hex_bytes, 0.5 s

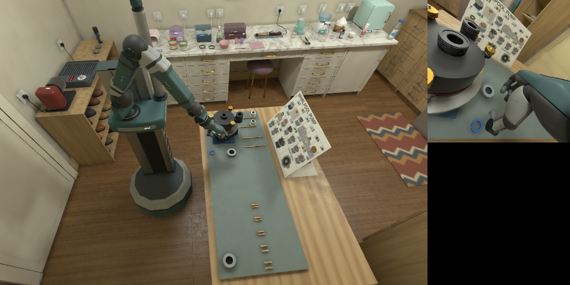R 15 906 757, 1 100 3, 95 0 -32, 28, tips 16 16 110, 16 76 107, 6 44 74. Base. Camera 1921, 0 78 63, 100 0 0

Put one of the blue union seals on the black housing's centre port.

6AB736B237F2792801BB87FE80C7917FD82480C7FA800807800800800
